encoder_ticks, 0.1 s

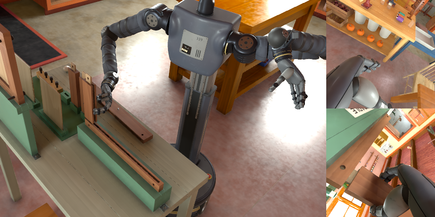R joints 0 58 -35 116 -81 -23 38, 535 -256 202, 97 -24 3, 24 97 2, 53, tips 14 12 124, 24 81 125, 6 81 125, -10 43 56, -22 42 51. L joints 54 111 -18 137 75 -97 161, 373 471 515, 84 5 -54, 25 -92 31, 96, tips 15 12 123, 21 -106 124, 4 -106 125, -13 -107 122, -28 -104 102. Torso joints 837. Base. Camera 1399 510 1194, -69 -33 -65, -51 86 10
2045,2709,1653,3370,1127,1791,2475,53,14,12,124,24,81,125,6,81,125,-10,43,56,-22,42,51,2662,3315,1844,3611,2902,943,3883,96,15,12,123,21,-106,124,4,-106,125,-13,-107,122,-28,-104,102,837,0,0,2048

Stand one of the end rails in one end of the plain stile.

2041,2694,1645,3344,1073,1792,2518,38,19,53,113,22,59,122,5,61,119,-10,43,56,-21,41,51,2655,3310,1851,3610,2901,938,3884,96,15,12,123,21,-106,124,4,-106,125,-13,-107,122,-28,-104,102,837,0,0,2048
